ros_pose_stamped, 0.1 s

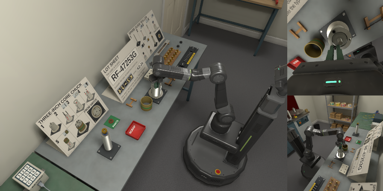R 560 181 128, 0 0 -100, -44 -90 0, 9. Base. Camera 86 1146 1293, 33 -55 -76, -86 -52 0
pose: {position: {x: 0.5602, y: 0.1810, z: 0.1283}, orientation: {x: 0.974, y: -0.227, z: 0.001, w: 0.001}}
gripper: {position: 0.0086}
base: {forward: 0.0000, left: 0.0000, turn_left: 0.000}

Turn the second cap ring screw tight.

pose: {position: {x: 0.5590, y: 0.1813, z: 0.1285}, orientation: {x: 0.886, y: -0.464, z: -0.001, w: 0.000}}
gripper: {position: 0.0000}
